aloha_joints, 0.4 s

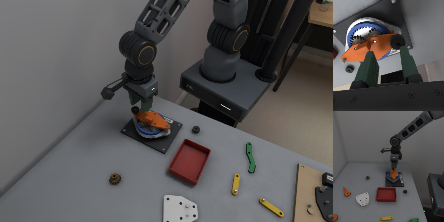R joints 8 18 116 0 47 -8, 453 -57 108, 0 0 -100, 0 -100 0, 38. Torso joints 450. Base. Camera 758 279 566, -54 -41 -74, -65 76 5
[0.143, 0.306, 2.025, 0.002, 0.813, -0.142, 0.40, 0.450, 0.000, 0.000, 0.000]

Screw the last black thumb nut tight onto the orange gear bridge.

[0.033, 0.218, 2.148, -0.001, 0.777, -0.336, 0.40, 0.450, 0.000, 0.000, 0.000]
